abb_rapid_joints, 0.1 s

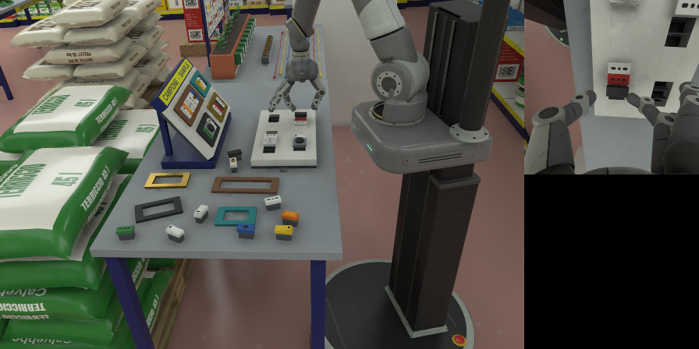R joints 49 24 -21 122 1 43 -74, 221 -408 91, -3 1 -100, 97 -26 -3, 53, tips 0 -39 175, 30 115 165, 0 37 178, -30 114 165. Torso joints 822. Base. Camera 567 1040 773, -10 -83 -55, -98 16 -7
MoveAbsJ [49.2,24.5,-20.9,122.1,0.9,42.6,-74.3], vmax, fine, tool0;
g_MoveTo 53.0;
Set_thumb [0.0,-39.0,175.4];
Set_index [30.3,114.9,164.8];
Set_middle [0.0,37.3,177.9];
Set_ring [-30.3,114.5,165.2];
Set_torso [821.6];
Set_base [0.0,0.0,0.0];

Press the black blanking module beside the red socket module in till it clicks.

MoveAbsJ [48.9,24.1,-22.4,123.5,-1.4,42.6,-73.8], vmax, fine, tool0;
g_MoveTo 54.0;
Set_thumb [0.0,-39.6,175.3];
Set_index [30.3,123.8,157.4];
Set_middle [0.0,37.4,178.1];
Set_ring [-30.3,123.5,157.7];
